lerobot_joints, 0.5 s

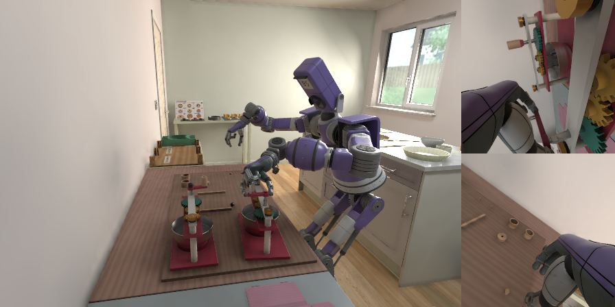R joints 100 56 -51 116 61 -92 49, 531 -222 193, 0 1 -100, 100 0 0, 38, tips 15 20 124, 24 73 125, 6 73 126, -10 40 66. L joints 109 65 -80 105 17 -85 11, 588 462 202, 8 90 -43, -100 10 1, 44, tips 15 -6 124, 15 -85 125, 6 -45 63, -10 -44 55. Torso joints 405. Base. Camera 800 1172 542, -17 -95 -28, -99 17 0
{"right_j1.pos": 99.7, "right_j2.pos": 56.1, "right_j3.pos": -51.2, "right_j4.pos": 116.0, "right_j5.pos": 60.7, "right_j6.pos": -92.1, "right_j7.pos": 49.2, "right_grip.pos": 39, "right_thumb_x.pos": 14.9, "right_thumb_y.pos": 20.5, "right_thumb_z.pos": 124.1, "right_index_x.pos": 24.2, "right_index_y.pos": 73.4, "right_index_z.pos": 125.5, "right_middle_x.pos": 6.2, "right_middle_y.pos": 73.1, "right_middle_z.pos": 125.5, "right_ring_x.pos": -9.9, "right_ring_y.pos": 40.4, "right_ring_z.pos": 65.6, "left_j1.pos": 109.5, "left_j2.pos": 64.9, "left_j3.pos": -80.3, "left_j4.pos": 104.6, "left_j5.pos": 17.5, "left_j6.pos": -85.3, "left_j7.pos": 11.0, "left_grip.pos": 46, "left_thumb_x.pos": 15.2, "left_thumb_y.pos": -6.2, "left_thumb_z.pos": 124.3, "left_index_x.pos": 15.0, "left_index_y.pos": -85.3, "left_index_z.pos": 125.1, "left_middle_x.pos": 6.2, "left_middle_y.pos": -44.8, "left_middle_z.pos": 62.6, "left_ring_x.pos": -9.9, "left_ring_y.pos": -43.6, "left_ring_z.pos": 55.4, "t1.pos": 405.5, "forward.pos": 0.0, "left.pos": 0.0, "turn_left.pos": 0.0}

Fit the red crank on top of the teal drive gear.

{"right_j1.pos": 99.7, "right_j2.pos": 56.1, "right_j3.pos": -51.2, "right_j4.pos": 116.0, "right_j5.pos": 60.7, "right_j6.pos": -92.1, "right_j7.pos": 49.2, "right_grip.pos": 39, "right_thumb_x.pos": 14.7, "right_thumb_y.pos": 20.9, "right_thumb_z.pos": 124.9, "right_index_x.pos": 24.2, "right_index_y.pos": 73.5, "right_index_z.pos": 125.5, "right_middle_x.pos": 6.3, "right_middle_y.pos": 73.0, "right_middle_z.pos": 125.6, "right_ring_x.pos": -9.9, "right_ring_y.pos": 40.6, "right_ring_z.pos": 65.0, "left_j1.pos": 108.6, "left_j2.pos": 64.8, "left_j3.pos": -80.5, "left_j4.pos": 104.6, "left_j5.pos": 16.8, "left_j6.pos": -85.1, "left_j7.pos": 11.8, "left_grip.pos": 30, "left_thumb_x.pos": 16.0, "left_thumb_y.pos": -21.0, "left_thumb_z.pos": 123.5, "left_index_x.pos": 16.0, "left_index_y.pos": -71.9, "left_index_z.pos": 124.6, "left_middle_x.pos": 6.3, "left_middle_y.pos": -44.8, "left_middle_z.pos": 62.6, "left_ring_x.pos": -9.9, "left_ring_y.pos": -43.6, "left_ring_z.pos": 55.4, "t1.pos": 405.5, "forward.pos": 0.2, "left.pos": 0.2, "turn_left.pos": 0.0}
